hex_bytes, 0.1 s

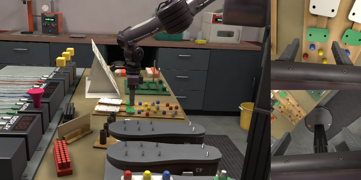R 225 -103 1371, 0 100 0, 58 0 81, 110. L 5 418 1108, 0 100 -1, -4 1 100, 69. Base. Camera 487, 2 32 95, 100 -5 0

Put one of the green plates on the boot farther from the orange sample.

7FB7FE7FE80080080000080380D8168068007E95EC800800800
